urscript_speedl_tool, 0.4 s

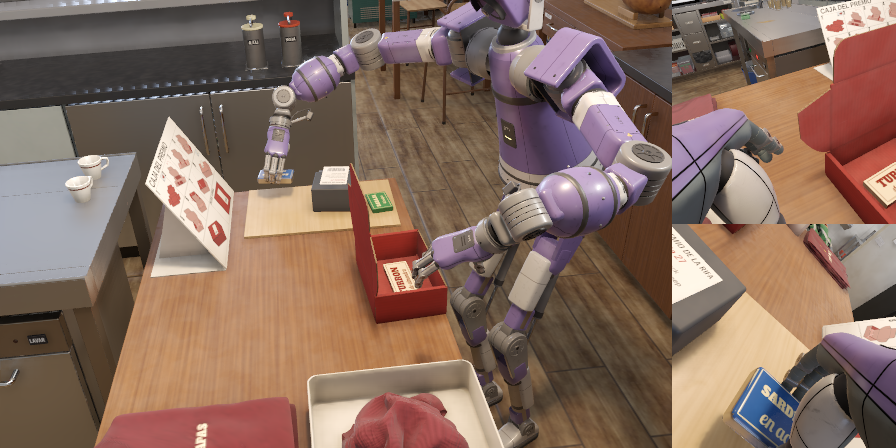R -222 865 1735, -21 98 1, -5 0 -100, 52, tips 16 13 124, 21 80 125, 4 80 125, -12 80 121. L 173 726 1018, 0 91 42, 100 0 -1, 96, tips 15 12 123, 21 -106 124, 4 -106 126, -13 -107 122. Base. Camera 1764, -3 52 86, 100 6 0

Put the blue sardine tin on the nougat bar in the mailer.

speedl(in_tool([-0.016, 0.000, -0.075, 0.00, 0.00, 0.00]), a=5) # right
rq_move(154) # right
set_thumb([0.000, 0.000, 0.000]) # right
set_index([0.000, 0.000, 0.000]) # right
set_middle([0.000, 0.000, 0.000]) # right
set_ring([0.000, 0.000, 0.000]) # right
speedl(in_tool([0.000, 0.000, 0.000, 0.00, 0.00, 0.00]), a=5) # left
rq_move(0) # left
set_thumb([0.000, 0.000, 0.000]) # left
set_index([0.000, 0.000, 0.000]) # left
set_middle([0.000, 0.000, 0.000]) # left
set_ring([0.000, 0.000, 0.000]) # left
set_base([0.000, 0.000, 0.000])
